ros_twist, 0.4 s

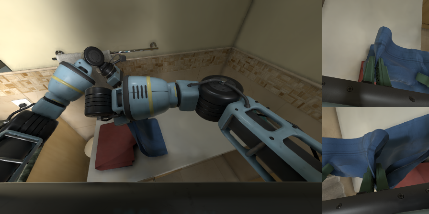R 452 132 1044, 55 -14 -83, -82 -28 -50, 6. L 586 154 1075, 11 -54 -84, -97 -24 3, 6. Base. Head 0 46. Camera 129 -2 1416, 70 0 -72, 0 -100 0

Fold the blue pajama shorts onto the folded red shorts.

right_twist: {linear: {x: 0.000, y: 0.000, z: 0.000}, angular: {x: 0.00, y: 0.00, z: 0.00}}
right_gripper: {position: 0.004}
left_twist: {linear: {x: 0.000, y: 0.000, z: 0.000}, angular: {x: 0.00, y: 0.00, z: 0.00}}
left_gripper: {position: 0.007}
cmd_vel: {linear: {x: -0.027, y: 0.094}, angular: {z: 0.000}}
head: {pan: 0.00, tilt: 0.00}
